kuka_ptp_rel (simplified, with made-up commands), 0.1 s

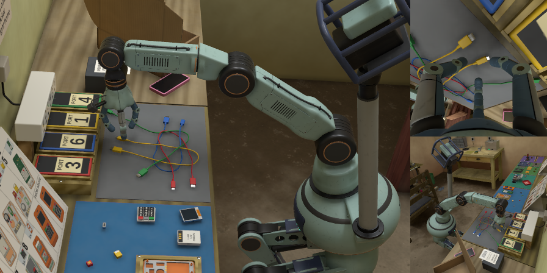R joints 4 38 39 3 97 76, 618 -27 44, -13 5 -99, 17 -98 -7, 48, tips 0 -32 147, 28 16 147, -28 16 147. Torso joints 20. Base. Camera 556 1529 1227, -9 -79 -61, -99 5 9

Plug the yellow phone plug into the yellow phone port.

PTP_REL {A1 -0.04, A2 -1.09, A3 2.60, A4 0.01, A5 -1.49, A6 0.49}
GRIP(48.2)
